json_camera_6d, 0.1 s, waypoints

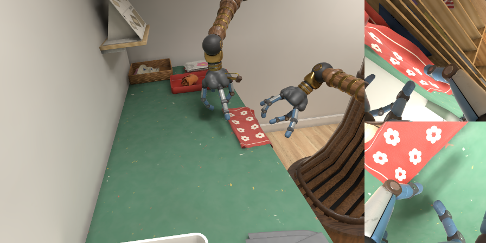R 176 -77 1132, 19 83 53, -98 22 1, 38, tips 0 -20 179, 141 0 160, 0 37 179, -140 0 160. L 408 -8 1112, -62 70 36, 78 50 38, 35, tips 0 10 179, 139 0 161, 0 -45 179, -140 0 160. Base. Camera 644, -10 -84 -52
{"right": {"position": [0.176, -0.077, 1.132], "rotation": [0.104, 0.516, -0.850, -0.977, 0.215, 0.011], "gripper": 0.038, "thumb": [0.000, -0.020, 0.179], "index": [0.141, 0.000, 0.160], "middle": [0.000, 0.037, 0.179], "ring": [-0.140, 0.000, 0.160]}, "left": {"position": [0.408, -0.008, 1.112], "rotation": [-0.088, -0.519, 0.850, 0.778, 0.498, 0.384], "gripper": 0.035, "thumb": [0.000, 0.010, 0.179], "index": [0.139, 0.000, 0.161], "middle": [0.000, -0.045, 0.179], "ring": [-0.140, 0.000, 0.160]}, "base": [0.000, 0.000, 0.000]}

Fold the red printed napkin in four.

{"right": {"position": [0.208, -0.042, 1.107], "rotation": [0.138, 0.509, -0.850, -0.974, 0.227, -0.022], "gripper": 0.038, "thumb": [0.000, -0.019, 0.179], "index": [0.141, 0.000, 0.160], "middle": [0.000, 0.038, 0.179], "ring": [-0.140, 0.000, 0.160]}, "left": {"position": [0.410, 0.005, 1.121], "rotation": [-0.091, -0.515, 0.852, 0.772, 0.504, 0.387], "gripper": 0.034, "thumb": [0.000, 0.010, 0.179], "index": [0.140, 0.000, 0.160], "middle": [0.000, -0.044, 0.179], "ring": [-0.140, 0.000, 0.160]}, "base": [0.000, 0.000, 0.000]}
